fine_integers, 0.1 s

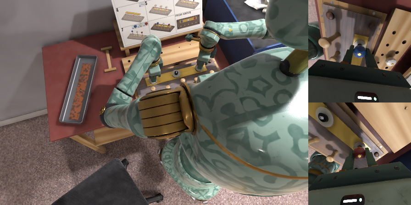R 392 -33 68, 0 0 -100, 87 -50 0, 33. L 377 209 68, -1 1 -100, 100 5 -1, 34. Base. Camera -84 283 865, 38 -6 -92, -22 -98 -3
39248,-3250,6819,27138,15768,-22,3279,37735,20945,6807,-21618,-22642,-28,3360,0,0,0

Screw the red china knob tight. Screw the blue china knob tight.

39167,-3281,6776,26818,16376,97,4779,37689,20860,6769,-21118,-23106,-18,4860,-8,2,1
